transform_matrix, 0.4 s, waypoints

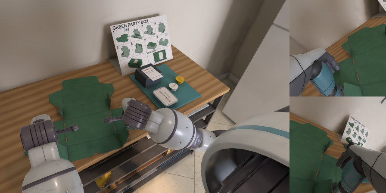R 522 120 941, 9 -6 -99, 86 -49 11, 55, tips 18 21 152, 30 96 155, 6 96 154. L 605 440 942, 11 1 -99, -99 -1 -11, 55, tips 18 -21 152, 30 -96 154, 6 -96 154. Base. Camera 64 425 1650, 54 -46 -71, -57 -82 9
right matrix: 0.499 0.862 0.094 0.522 0.867 -0.495 -0.063 0.120 -0.008 0.113 -0.994 0.941; gripper: 0.055; thumb: 0.018 0.021 0.152; index: 0.030 0.096 0.155; middle: 0.006 0.096 0.154
left matrix: 0.011 -0.994 0.112 0.605 -1.000 -0.010 0.012 0.440 -0.010 -0.112 -0.994 0.942; gripper: 0.055; thumb: 0.018 -0.021 0.152; index: 0.030 -0.096 0.154; middle: 0.006 -0.096 0.154
base: 0.000 0.000 0.000

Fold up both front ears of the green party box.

right matrix: 0.282 0.949 0.144 0.537 0.955 -0.293 0.057 0.163 0.097 0.121 -0.988 0.936; gripper: 0.062; thumb: 0.037 0.015 0.154
left matrix: -0.218 -0.972 0.093 0.597 -0.971 0.206 -0.124 0.394 0.101 -0.117 -0.988 0.936; gripper: 0.061; thumb: 0.035 -0.015 0.153
